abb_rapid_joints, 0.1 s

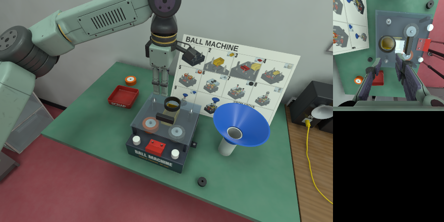R joints 12 113 76 77 70 108 17, 548 -440 209, 1 0 -100, -93 36 0, 36. Torso joints 544. Base. Camera 131 -409 556, 66 -7 -75, -8 -100 3
MoveAbsJ [11.8,112.9,75.7,76.5,70.3,108.2,17.0], vmax, fine, tool0;
g_MoveTo 36.4;
Set_torso [543.8];
Set_base [0.0,0.0,0.0];

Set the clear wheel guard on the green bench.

MoveAbsJ [12.2,112.7,74.6,83.8,68.1,106.6,11.2], vmax, fine, tool0;
Set_base [0.0,0.1,0.0];
